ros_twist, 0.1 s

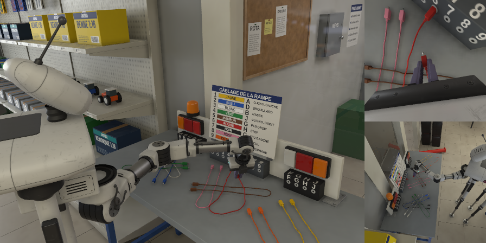R 883 215 47, 11 42 -90, 96 -27 -1, 12. Base. Camera 203 -857 800, 34 87 -35, 92 -38 -6

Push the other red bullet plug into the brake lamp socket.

twist: {linear: {x: -0.026, y: -0.160, z: 0.087}, angular: {x: -0.01, y: -0.01, z: -0.37}}
gripper: {position: 0.000}
cmd_vel: {linear: {x: 0.000, y: 0.000}, angular: {z: 0.00}}
